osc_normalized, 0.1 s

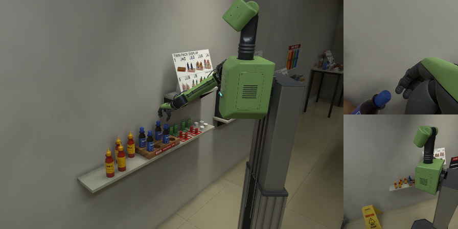R 388 -562 216, 12 -29 -95, 73 -62 28, 42, tips 15 18 124, 24 75 126, 6 76 126, -10 40 66. Base. Camera 353 1023 844, -1 -93 -36, -100 0 2

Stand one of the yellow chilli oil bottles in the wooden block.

[0.017, 0.002, 0.007, 0.038, -0.065, -0.088, 0.12, 0.000, 0.000, 0.000, 0.000, 0.000, 0.000, 0.000, 0.000, 0.000, 0.000, 0.000, 0.000, 0.000, 0.000, 0.000]
